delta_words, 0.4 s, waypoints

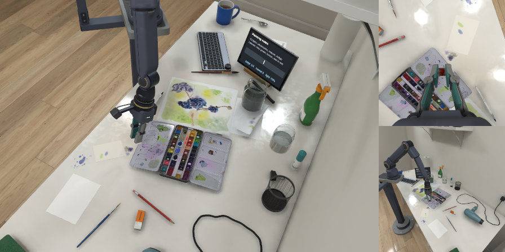R -105 954 705, -17 96 -22, -59 8 81, 14. Camera 1794, 6 78 62, 100 -7 0

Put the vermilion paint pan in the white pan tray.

R right 97 down 8 away 46 tipaway 3 cw 27 tipleft 2 close 14
